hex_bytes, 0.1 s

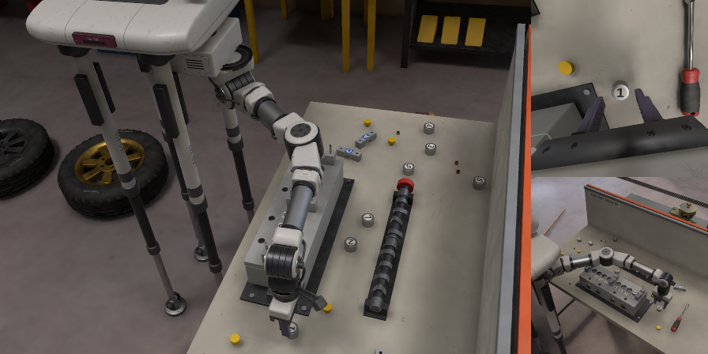R -64 1122 709, 0 100 1, -34 1 -94, 54. Base. Camera 1997, -7 68 73, 99 11 0

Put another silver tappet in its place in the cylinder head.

7F380285180080080082A800800800
